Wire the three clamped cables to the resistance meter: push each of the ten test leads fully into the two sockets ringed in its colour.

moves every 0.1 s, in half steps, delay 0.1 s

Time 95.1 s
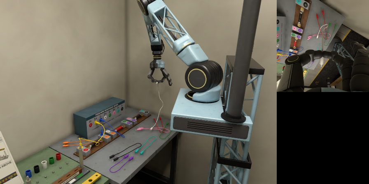C520 R539619649504599487598493479000t500488658i530595676m500507660r470596676e516484565

R502420509e510474472
R500422508
R500436506
R501452504
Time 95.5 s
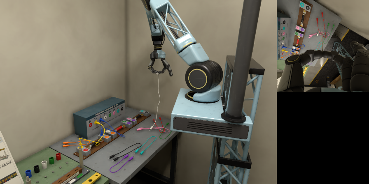C520 R539601650504599487598493479000t500488658i530595676m500507660r470596676e519478559

R503474503
hold
hold
hold
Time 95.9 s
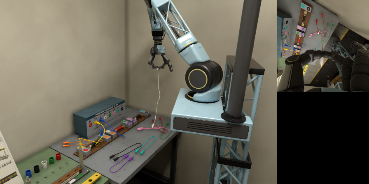C520 R539595651504599487598493479000t500488658i530595676m500507660r470596676e520476557

hold
hold
hold
hold
